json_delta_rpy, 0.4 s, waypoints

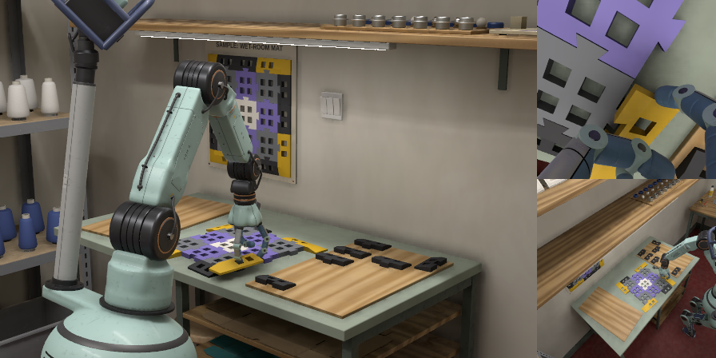R 409 133 41, 1 0 -100, -11 -99 0, 54, tips 0 28 103, 34 17 147, -34 17 147. Base. Camera -1079 -1336 749, 71 66 -23, 68 -73 0

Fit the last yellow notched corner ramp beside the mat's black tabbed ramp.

{"arm": {"position": {"x": 0.3, "y": -0.5, "z": -10.3}, "rotation": {"roll": -0.1, "pitch": 0.2, "yaw": 0.0}, "grip": 0.28, "thumb": {"thumb_x": 0.0, "thumb_y": -0.2, "thumb_z": -1.7}, "index": {"index_x": -21.5, "index_y": -2.4, "index_z": -5.1}, "middle": {"middle_x": 21.8, "middle_y": -3.0, "middle_z": -6.0}}, "base": {"forward": 0.0, "left": -0.2, "turn_left": 0.0}}
